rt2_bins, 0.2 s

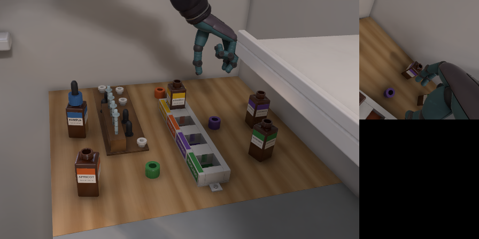R 635 -333 179, -7 -9 -99, 86 -51 -2, 59, tips 15 10 125, 24 84 126, 6 83 126, -10 40 65, -21 38 58. Base. Camera -84 -709 534, 71 46 -53, 57 -82 7

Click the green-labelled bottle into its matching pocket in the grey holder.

0 126 91 131 133 124 139 98 128 128 128 128 128 128 128 128 128 128 128 128 128 128 128 128 128 128
